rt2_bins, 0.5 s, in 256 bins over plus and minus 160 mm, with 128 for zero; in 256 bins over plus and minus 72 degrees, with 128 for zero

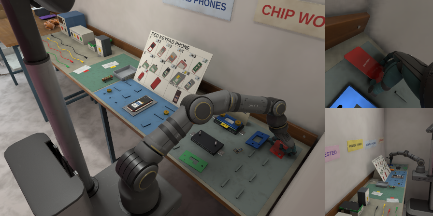R 592 -248 4, 10 16 -98, 2 -99 -16, 33, tips 13 8 92, 13 70 93, 5 37 62. Base. Camera -170 -341 704, 54 55 -63, 72 -69 1

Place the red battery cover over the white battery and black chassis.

0 128 128 128 128 128 128 161 127 130 128 128 126 127 128 128 127 128 128 128
